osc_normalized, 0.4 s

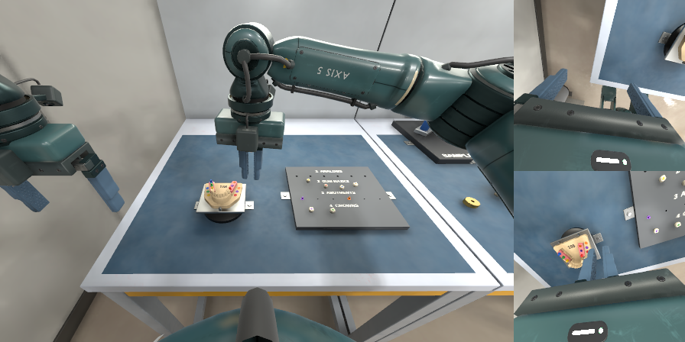R 413 12 98, -2 1 -100, -13 -99 -1, 13. L 311 277 124, 0 0 -100, 0 -100 0, 110. Base. Head 0 40. Camera 114 0 351, 77 0 -64, 0 -100 0

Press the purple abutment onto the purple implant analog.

[0.050, -0.519, -0.132, -0.013, -0.017, 0.000, 0.77, 0.000, 0.000, 0.000, 0.000, 0.000, 0.000, -1.00, 0.000, 0.000, 0.000, 0.000, 0.000]
